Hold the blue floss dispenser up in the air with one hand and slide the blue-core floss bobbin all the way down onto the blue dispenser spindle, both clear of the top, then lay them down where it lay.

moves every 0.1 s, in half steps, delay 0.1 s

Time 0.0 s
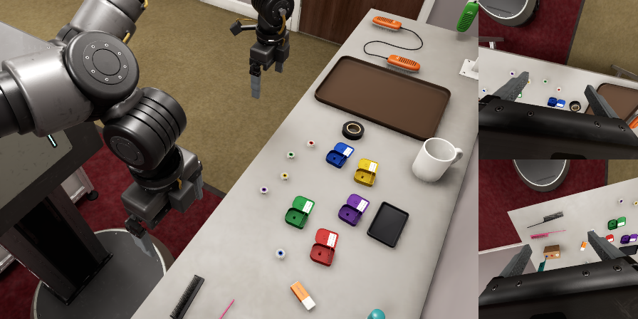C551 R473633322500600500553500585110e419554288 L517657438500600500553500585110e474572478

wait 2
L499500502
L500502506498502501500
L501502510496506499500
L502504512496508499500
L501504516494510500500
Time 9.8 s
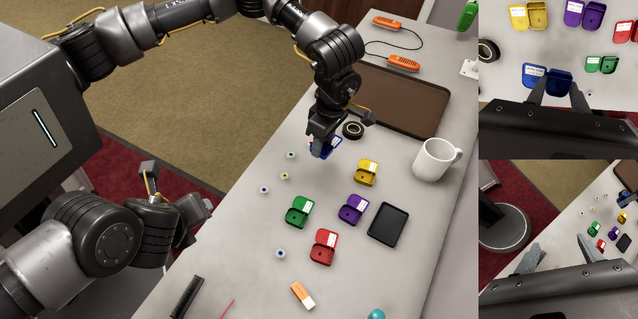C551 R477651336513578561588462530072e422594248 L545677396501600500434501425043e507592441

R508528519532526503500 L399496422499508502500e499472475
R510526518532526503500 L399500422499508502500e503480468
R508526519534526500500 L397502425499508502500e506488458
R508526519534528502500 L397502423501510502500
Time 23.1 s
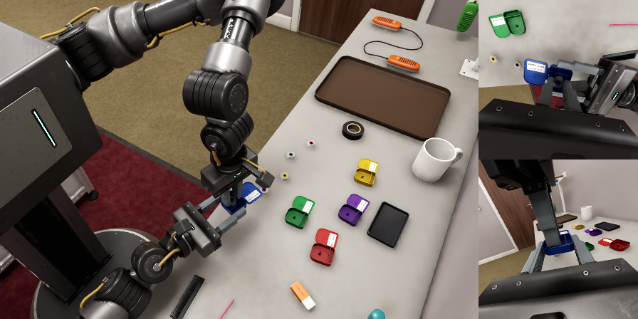C551 R497676360576499565565500424051e406681264 L495674359500600500423500436013e506580414

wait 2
L500504500
L500506500
L500506500
hold
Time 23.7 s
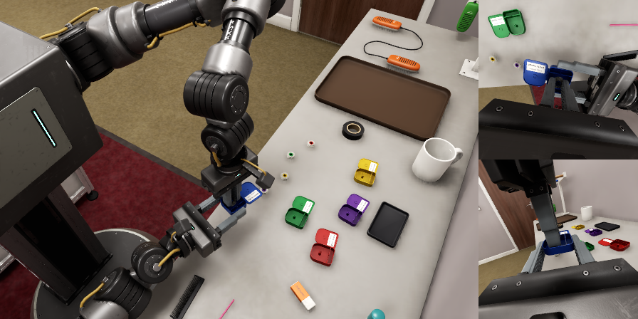C551 R497676360576499565565500424051e406681264 L495675359500600500423500436013e507581414

L498502501
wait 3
L500494500
L500488500
L503486497
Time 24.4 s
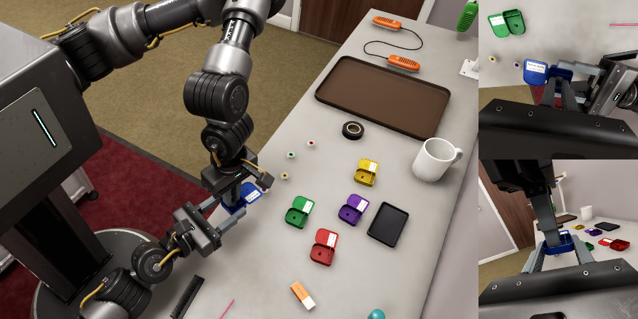C551 R497676360576499565565500424051e406681264 L495674359500600500423500436013e507580414

L505490494500500500540
L504496493500500500540
L503498495500500500540
L501500498500500500529
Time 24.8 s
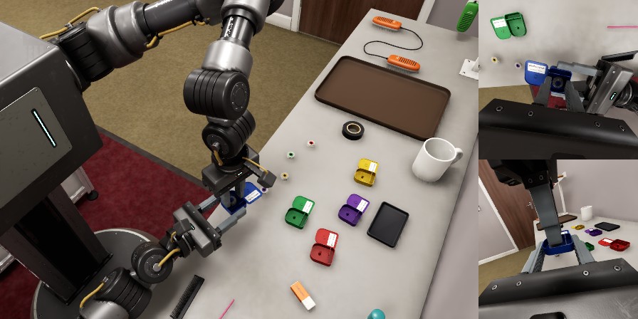C551 R497676360576499565565500424051e406681264 L495673358500600500424500436041e506580414

L500500500
L498504501
L498508501
L500516500
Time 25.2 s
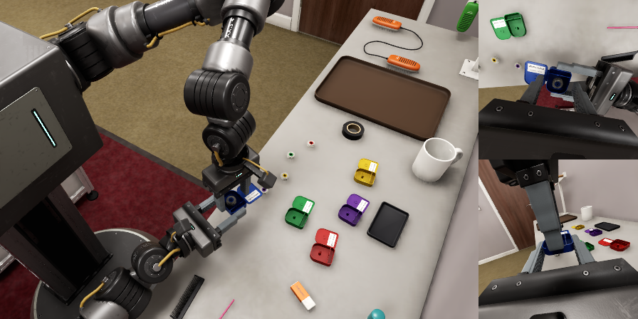C551 R497676360576499565565500424051e406681264 L495673358500600500424500436056e506580414

L500518500
L500514500
hold
hold
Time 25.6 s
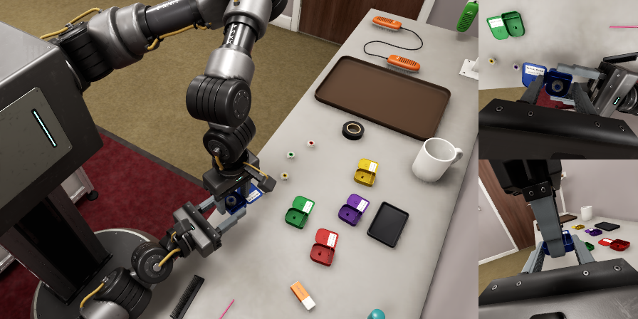C551 R497676360576499565565500424051e406681264 L495676358500600500424500436056e507582413

L500500500500500500484
hold
hold
hold
hold
